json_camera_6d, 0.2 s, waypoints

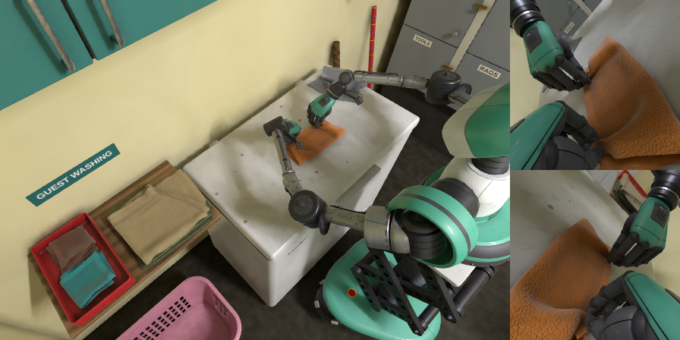R 264 -195 1368, -3 49 87, -81 50 -30, 0, tips 19 47 121, 22 60 126, 5 51 123, -13 50 122, -28 52 110. L 139 -113 1320, -6 47 88, -69 62 -38, 0, tips 17 -48 120, 17 -62 126, 4 -54 123, -13 -52 122, -27 -55 109. Base. Camera 1906, -4 -56 -83
{"right": {"position": [0.264, -0.195, 1.368], "rotation": [0.586, 0.716, -0.380, -0.810, 0.502, -0.303], "gripper": 0.000, "thumb": [0.019, 0.047, 0.121], "index": [0.022, 0.060, 0.126], "middle": [0.005, 0.051, 0.123], "ring": [-0.013, 0.050, 0.122], "little": [-0.028, 0.052, 0.110]}, "left": {"position": [0.139, -0.113, 1.320], "rotation": [0.719, 0.635, -0.283, -0.692, 0.616, -0.377], "gripper": 0.000, "thumb": [0.017, -0.048, 0.120], "index": [0.017, -0.062, 0.126], "middle": [0.004, -0.054, 0.123], "ring": [-0.013, -0.052, 0.122], "little": [-0.027, -0.055, 0.109]}, "base": [0.000, 0.000, 0.000]}

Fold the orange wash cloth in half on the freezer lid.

{"right": {"position": [0.265, -0.196, 1.369], "rotation": [0.586, 0.716, -0.380, -0.810, 0.503, -0.302], "gripper": 0.000, "thumb": [0.016, 0.041, 0.122], "index": [0.021, 0.056, 0.124], "middle": [0.004, 0.057, 0.125], "ring": [-0.013, 0.058, 0.122], "little": [-0.028, 0.060, 0.110]}, "left": {"position": [0.138, -0.113, 1.319], "rotation": [0.719, 0.635, -0.283, -0.692, 0.616, -0.377], "gripper": 0.000, "thumb": [0.018, -0.059, 0.115], "index": [0.020, -0.046, 0.120], "middle": [0.004, -0.052, 0.122], "ring": [-0.013, -0.053, 0.122], "little": [-0.028, -0.055, 0.109]}, "base": [0.000, 0.000, 0.000]}
